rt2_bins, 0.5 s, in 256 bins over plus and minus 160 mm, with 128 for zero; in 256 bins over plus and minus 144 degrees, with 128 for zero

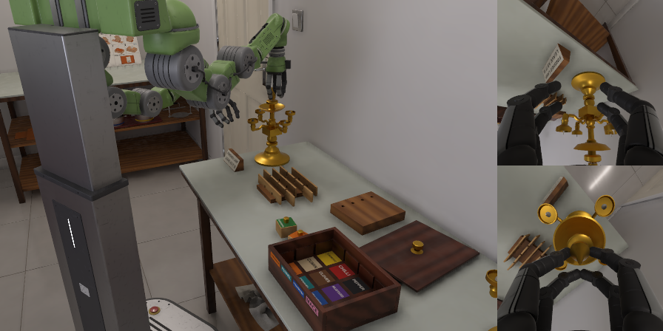R 680 -103 1055, 1 0 -100, 95 30 1, 24, tips 18 -20 147, 18 20 147, -18 6 142, -18 -6 142. L 613 88 937, 8 -55 -83, 99 13 1, 58, tips 18 37 147, 18 -37 147, -18 -37 147, -18 37 147. Base. Camera -649 -1004 1495, 71 56 -42, 61 -79 -2

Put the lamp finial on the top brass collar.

0 114 132 128 128 128 76 236 128 128 128 128 128 128 128 128 128 128 128 128 128 128 128 128 128 128 137 128 128 128 128 128 128 128 128 128 128 128 128 128 128 128
